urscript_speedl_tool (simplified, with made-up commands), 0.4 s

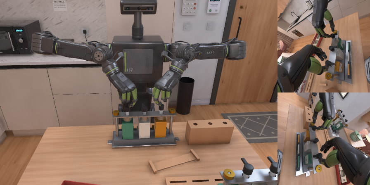R -49 443 743, -1 100 1, 85 1 -52, 23, tips 15 28 124, 24 65 126, 7 65 125, -10 40 66, -21 40 59. L 102 442 755, 0 100 1, 77 0 63, 22, tips 15 -28 124, 24 -66 125, 6 -65 125, -10 -40 66, -21 -39 59. Base. Camera 664, 0 47 88, 100 0 0

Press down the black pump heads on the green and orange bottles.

right: speedl(in_tool([-0.009, -0.001, 0.006, 0.00, 0.00, 0.00]), a=5)
right: rq_move(230)
right: set_thumb([0.000, 0.009, 0.000])
right: set_index([0.000, -0.018, 0.000])
right: set_middle([0.000, -0.015, 0.000])
right: set_ring([0.000, 0.000, 0.000])
right: set_little([0.001, -0.003, 0.004])
left: speedl(in_tool([-0.004, -0.002, 0.007, 0.01, -0.02, -0.02]), a=5)
left: rq_move(227)
left: set_thumb([0.000, -0.009, 0.000])
left: set_index([0.000, 0.015, 0.000])
left: set_middle([0.000, 0.015, 0.002])
left: set_ring([0.000, 0.000, 0.000])
left: set_little([0.000, 0.000, 0.000])
set_base([0.000, 0.000, 0.000])
